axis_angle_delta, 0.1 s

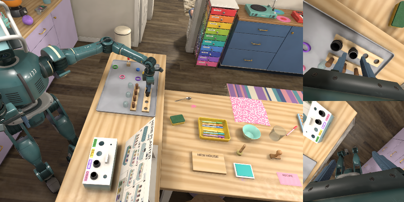R 383 -165 378, 0 0 -100, 0 -100 0, 110. L 384 642 97, 1 -1 -100, 80 -60 1, 43. Base. Camera 1055 -180 1084, -42 55 -72, 74 66 7

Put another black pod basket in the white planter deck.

right position: 0.0 0.0 0.0
left position: -0.1 -0.1 -2.0; rotation: 0.67 0.14 -0.73 0.6
base: 0.0 0.0 0.0
